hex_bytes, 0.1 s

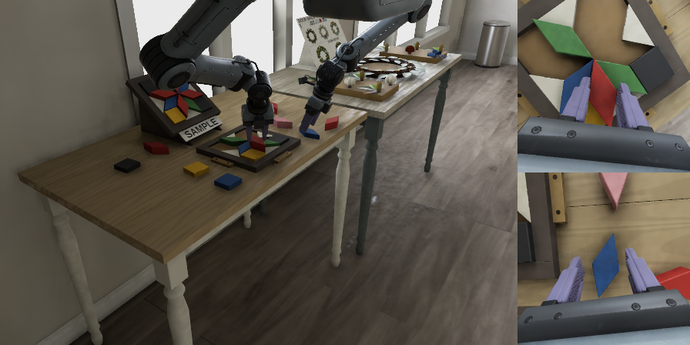R 161 561 1381, -32 93 19, 50 -1 87, 60. L -20 538 1237, -5 91 40, 99 0 14, 39. Base. Camera 603, -1 48 88, 100 2 0

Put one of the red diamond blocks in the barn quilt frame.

7F87FF81B8008008005CA7F8801817800800800AE8800800800
